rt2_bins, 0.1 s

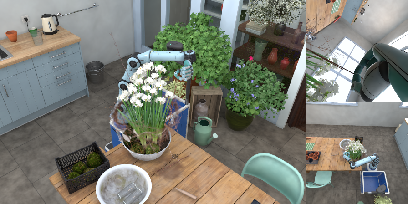R 236 597 1394, 99 -11 -2, 11 99 -2, 0, tips 21 46 128, 23 61 130, 8 53 75, -12 51 67, -26 50 60. Camera 1387 1599 2360, -54 -58 -61, -73 69 0

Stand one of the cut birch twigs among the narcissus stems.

0 130 132 128 126 130 130 255 128 128 128 128 128 128 128 128 128 128 128 128 128 128 128
